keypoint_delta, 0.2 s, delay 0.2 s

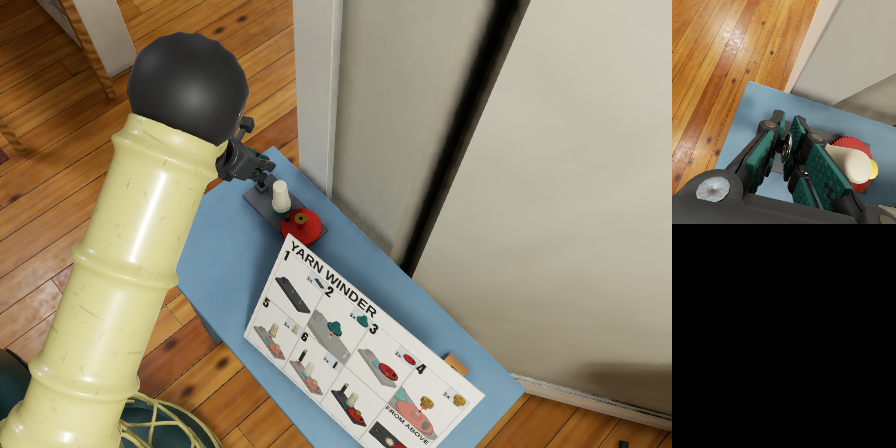R -126 1068 671, 37 86 34, 69 -1 -73, 11. Camera 1167, 3 89 45, 100 -4 0

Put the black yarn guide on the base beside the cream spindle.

R500508499507499493492500509
